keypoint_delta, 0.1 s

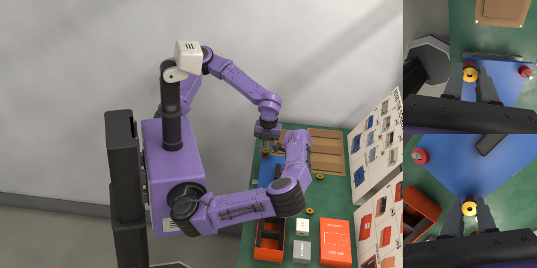R 316 1245 1375, 0 100 0, 67 0 74, 25. L 249 1246 1595, 0 100 0, 96 0 -27, 25. Base. Camera 1325, 0 59 81, 100 0 0

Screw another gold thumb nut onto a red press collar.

R501501501510500527489500472 L500501500470500497530500503 B500500500
